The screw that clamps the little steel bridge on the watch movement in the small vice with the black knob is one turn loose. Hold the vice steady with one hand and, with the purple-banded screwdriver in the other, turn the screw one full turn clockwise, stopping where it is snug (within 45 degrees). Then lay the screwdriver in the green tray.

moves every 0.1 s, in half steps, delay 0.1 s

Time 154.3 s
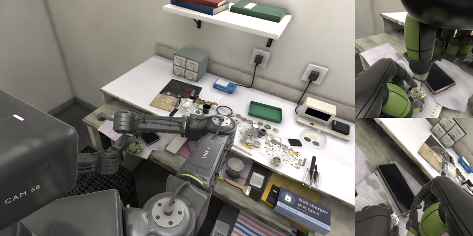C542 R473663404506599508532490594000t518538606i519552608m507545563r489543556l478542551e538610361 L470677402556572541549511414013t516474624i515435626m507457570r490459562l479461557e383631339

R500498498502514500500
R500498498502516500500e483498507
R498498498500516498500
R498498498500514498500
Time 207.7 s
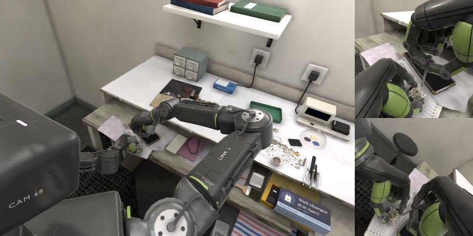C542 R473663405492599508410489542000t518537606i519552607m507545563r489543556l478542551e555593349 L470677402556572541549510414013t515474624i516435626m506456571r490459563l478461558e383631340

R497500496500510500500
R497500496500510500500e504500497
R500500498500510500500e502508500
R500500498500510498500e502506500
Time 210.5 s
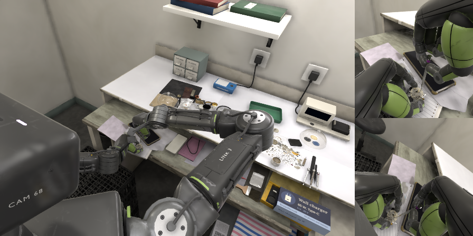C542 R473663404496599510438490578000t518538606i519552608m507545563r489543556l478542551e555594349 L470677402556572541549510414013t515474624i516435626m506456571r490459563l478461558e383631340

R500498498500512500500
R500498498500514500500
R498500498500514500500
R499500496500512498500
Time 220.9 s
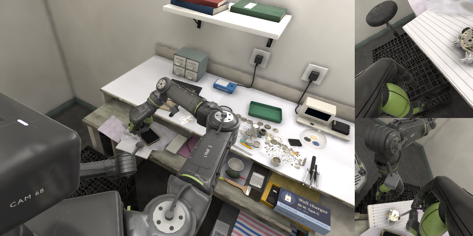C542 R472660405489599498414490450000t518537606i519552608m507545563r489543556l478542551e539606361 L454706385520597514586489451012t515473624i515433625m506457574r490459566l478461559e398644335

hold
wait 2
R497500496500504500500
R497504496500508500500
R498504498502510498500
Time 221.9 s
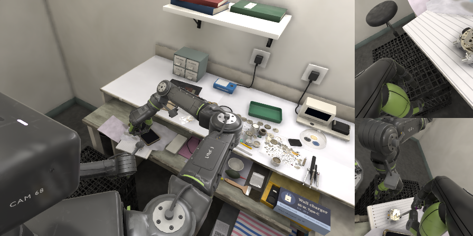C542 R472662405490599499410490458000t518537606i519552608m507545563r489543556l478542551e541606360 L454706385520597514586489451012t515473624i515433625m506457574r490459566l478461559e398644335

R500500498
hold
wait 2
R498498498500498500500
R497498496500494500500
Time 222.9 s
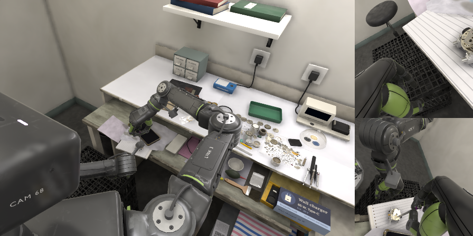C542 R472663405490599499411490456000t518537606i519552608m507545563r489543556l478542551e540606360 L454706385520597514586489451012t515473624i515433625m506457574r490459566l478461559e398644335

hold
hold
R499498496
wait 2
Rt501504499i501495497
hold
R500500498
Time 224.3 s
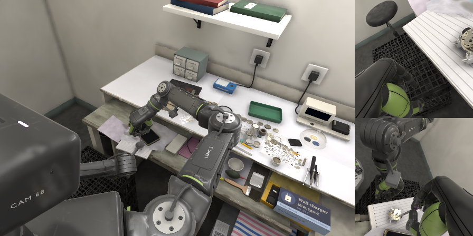C542 R472663405490599499411490456000t518537606i520552608m507545563r489543556l478542551e540606361 L454706385520597514586489451012t515473624i515433625m506457574r490459566l478461559e398644335

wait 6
R500498498
hold
hold
hold
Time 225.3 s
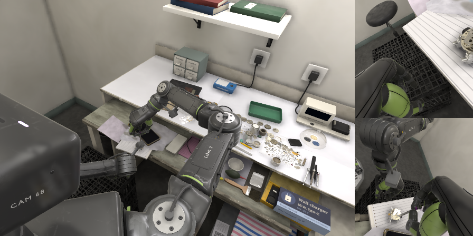C542 R472663405490599499411490456000t518537606i520552608m507545563r489543556l478542551e540606361 L454706385520597514586489451012t515473624i515433625m506457574r490459566l478461559e398644335

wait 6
R499498496
hold
R500496498
hold
hold
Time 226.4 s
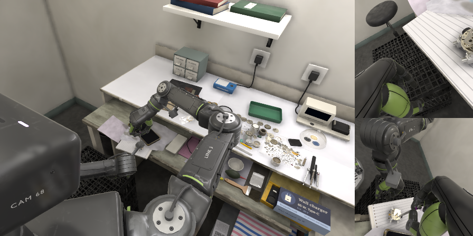C542 R472663405490599499411490456000t518537606i520552608m507545563r489543556l478542551e540606360 L454706385520597514586489451012t515473624i515433625m506457574r490459566l478461559e398644335

hold
hold
Rt501505498i500496498
hold
R499500496
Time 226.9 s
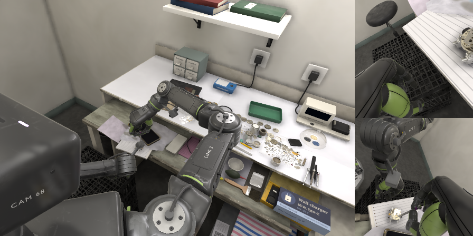C542 R472663405490599499411490456000t518537606i519552608m507545563r489543556l478542551e540606360 L454706385520597514586489451012t515473624i515433625m506457574r490459566l478461559e398644335

hold
hold
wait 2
R498498498
hold
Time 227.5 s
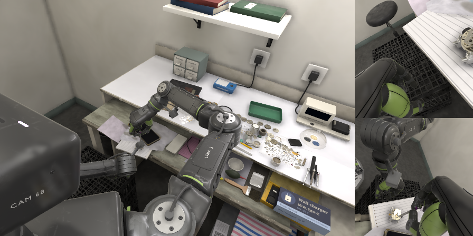C542 R472663405490599499411490456000t518537606i519552608m507545563r489543556l478542551e541606360 L454706385520597514586489451012t515473624i515433625m506457574r490459566l478461559e398644335

hold
R497498496
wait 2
R498498498
hold
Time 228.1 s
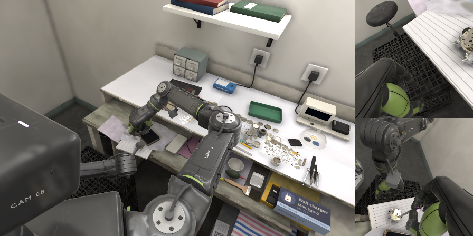C542 R472663405490599499411490456000t518537606i519552608m507545563r489543556l478542551e540606360 L454706385520597514586489451012t515473624i515433625m506457574r490459566l478461559e398644335

hold
hold
R499496496
hold
R500496498
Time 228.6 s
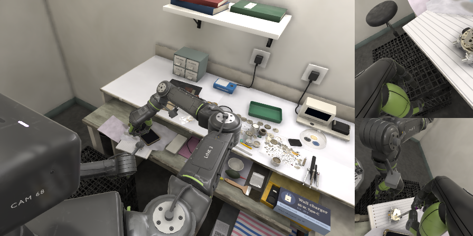C542 R472663405490599499411490456000t518537606i519552608m507545563r489543556l478542551e540606360 L454706385520597514586489451012t515473624i515433625m506457574r490459566l478461559e398644335

hold
R500496498
hold
R500498498
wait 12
R497498496
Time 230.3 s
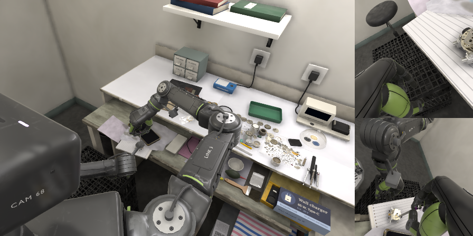C542 R472663405490599499411490456000t518537606i519552608m507545563r489543556l478542551e540606360 L454706385520597514586489451012t515473624i515433625m506457574r490459566l478461559e398644335

hold
hold
hold
hold
R497498496
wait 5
R497496496
hold
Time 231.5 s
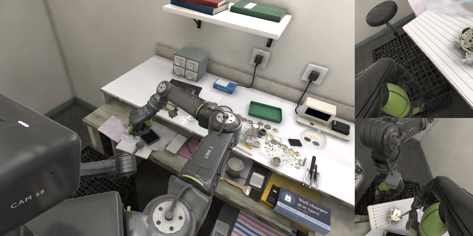C542 R471663404490599499411490456000t518537606i519552608m507545563r489543556l478542551e540606360 L454706385520597514586489451012t515473624i515433625m506457574r490459566l478461559e398644335

hold
Rt500505497
hold
hold
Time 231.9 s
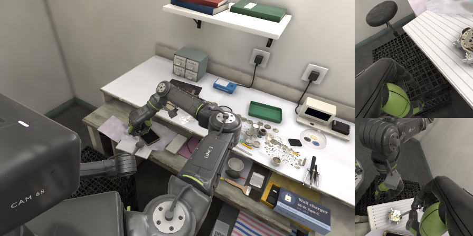C542 R471663404490599499411490456000t518537606i519552608m507545563r489543556l478542551e540606360 L454706385520597514586489451012t515473624i515433625m506457574r490459566l478461559e398644335

hold
R500496498500494500500
R502496498500488500500
R502496498
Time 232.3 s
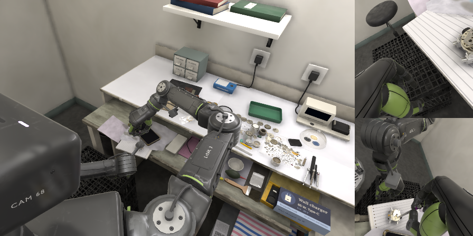C542 R472663404490599498413490452000t517537606i519552608m507545563r489543556l478542551e539606361 L454706385520597514586489451012t515473624i515433625m506457574r490459566l478461559e398644335

R500498498502500500500
hold
R500498498500502500500
R500498498500504500500
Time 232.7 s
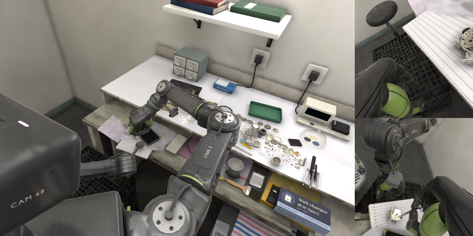C542 R472663405490599499413490453000t517537606i519552608m507545563r489543556l478542551e540606361 L454705385520597514586489451012t515473624i515433625m506457574r490459566l478461559e398644335

hold
R500500498500502500500
R497500496500502500500
R497498496500504500500
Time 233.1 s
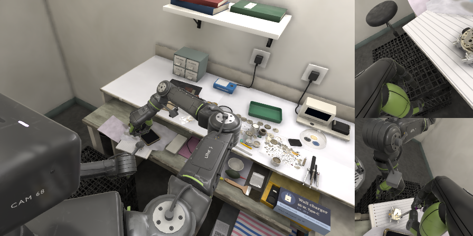C542 R472663405489599499412490454000t517537606i519552608m507545563r489543556l478542551e540607361 L454706385520597514586489451012t515473624i515433625m506457574r490459566l478461559e398644335

R500498498
hold
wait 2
R497498496500498500500
R499496494500494500500
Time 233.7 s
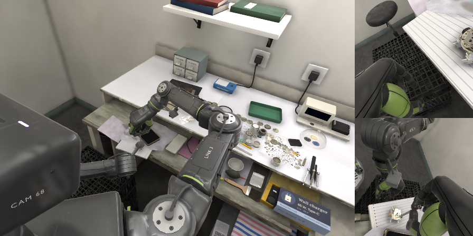C542 R472663405489599499411490456000t517537606i519552608m507545563r489543556l478542551e540607360 L454706385520597514586489451012t515473624i515433625m506457574r490459566l478461559e398644335

R499494494500492500500
R497494496500494500500
R498496498
hold
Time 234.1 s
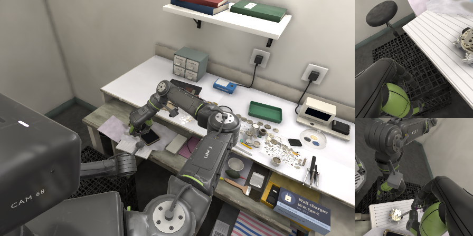C542 R472663404489599498413490452000t517537606i519552608m507545563r489543556l478542551e539607361 L454706385520597514586489451012t515473624i515433625m506457574r490459566l478461559e398644335

R500498498502502500500
R500498498502504500500
R500498498500504500500
hold
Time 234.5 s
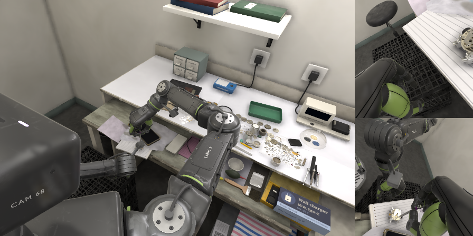C542 R472663404489599499412490453000t517537606i519552608m507545563r489543556l478542551e540607361 L454706385520597514586489451012t515473624i515433625m506457574r490459566l478461559e398644335

R497498496500502500500
R497500496500504500500
hold
R500498498500502500500
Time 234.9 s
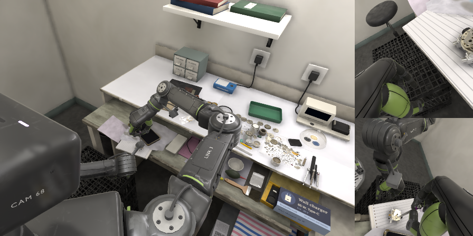C542 R472663404489599499411490455000t517537606i519552608m507545563r489543556l478542551e541607360 L454706385520597514586489451012t515473624i515433625m506457574r490459566l478461559e398644335

hold
hold
R500498498500498500500
R500496498500494500500
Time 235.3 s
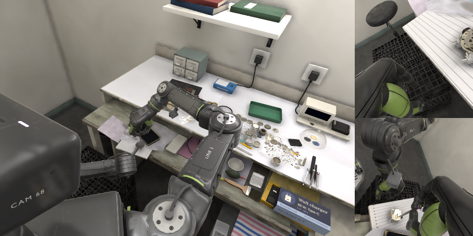C542 R472663404489599499411490456000t517537606i519552608m507545563r489543556l478542551e541607360 L454706385520597514586489451012t515473624i515433625m506457574r490459566l478461559e398644335

R499494496500494500500
R499494496502494500500
hold
R498498498500500500500
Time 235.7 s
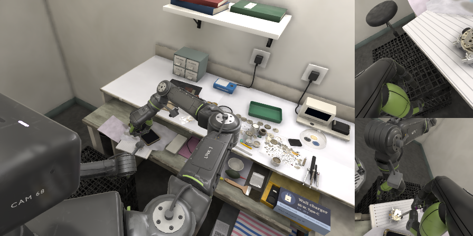C542 R472663404489599499413490452000t517537606i519552608m507545563r489543556l478542551e540607361 L454706385520597514586489451012t515473624i515433625m506457574r490459566l478461559e398644335

R498498498500502500500
R499498496500504500500
R499498496e502490500
R500498498500502500500e496494503
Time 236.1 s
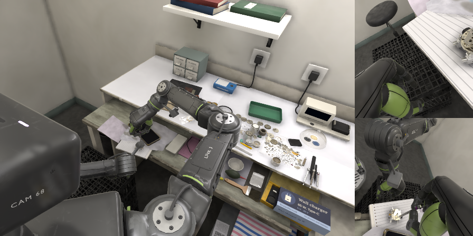C542 R472663404489599499412490453000t517537606i519552608m507545563r489543556l478542551e540606360 L454706385520597514586489451012t515473624i515433625m506457574r490459566l478461559e398644335

R498498498500502498500
R497502496500504498500
hold
R500498498500502500500
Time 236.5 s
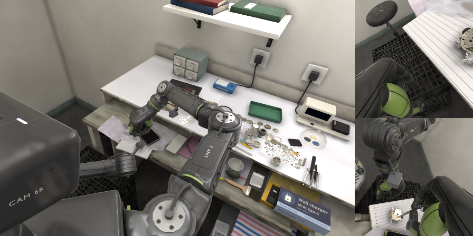C542 R472663404490599498411490455000t517537606i519552608m507545563r489543556l478542551e540606360 L454706385520597514586489451012t515473624i515433625m506457574r490459566l478461559e398644335

hold
hold
R500498498
hold
hold
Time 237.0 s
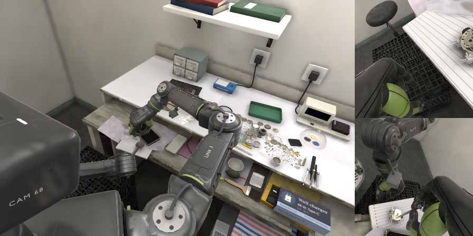C542 R472663404490599498411490456000t517537606i519552608m507545563r489543556l478542551e541606360 L454706385520597514586489451012t515473624i515433625m506457574r490459566l478461559e398644335

hold
R498496498
R498494498
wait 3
R499498496
hold
